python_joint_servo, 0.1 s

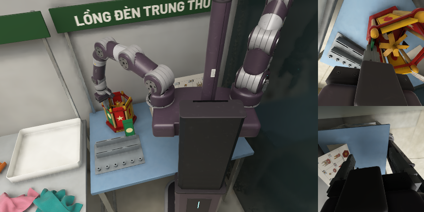R joints 32 12 19 138 1 12 36, 260 -310 379, 0 0 -100, -93 -38 0, 94. L joints 55 69 8 79 0 24 -10, 321 557 185, -1 -1 -100, 70 -71 0, 3. Torso joints 963. Base. Camera -679 137 1140, 72 6 -69, 4 -100 -5
right.servo_j([0.551, 0.213, 0.325, 2.401, 0.010, 0.203, 0.621])
right.gripper.move(0.094)
left.servo_j([0.953, 1.211, 0.141, 1.376, -0.003, 0.421, -0.172])
left.gripper.move(0.003)
torso.move(0.963)
base.move(0.000, 0.000, 0.000)

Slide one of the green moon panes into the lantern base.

left.servo_j([0.952, 1.212, 0.141, 1.375, -0.004, 0.423, -0.170])
left.gripper.move(0.022)
